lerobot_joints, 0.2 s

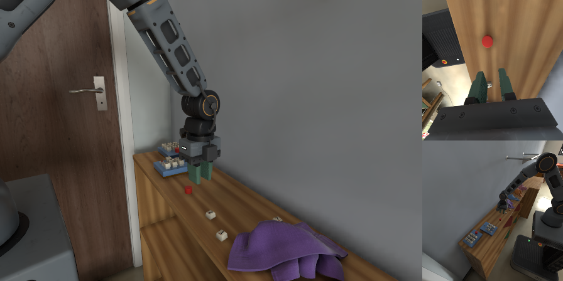R joints -2 32 112 0 35 -88, 482 16 73, 0 0 -100, 100 0 0, 26. Torso joints 465. Base. Camera 164 -386 318, 63 72 -28, 75 -66 2
{"j1.pos": -2.1, "j2.pos": 32.2, "j3.pos": 112.5, "j4.pos": 0.4, "j5.pos": 35.2, "j6.pos": -88.4, "grip.pos": 27, "t1.pos": 464.5, "forward.pos": 0.0, "left.pos": 0.0, "turn_left.pos": 0.0}

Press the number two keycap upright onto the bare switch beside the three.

{"j1.pos": 5.0, "j2.pos": 31.8, "j3.pos": 116.5, "j4.pos": 0.5, "j5.pos": 31.7, "j6.pos": -97.6, "grip.pos": 27, "t1.pos": 464.5, "forward.pos": 0.0, "left.pos": 0.0, "turn_left.pos": 0.0}
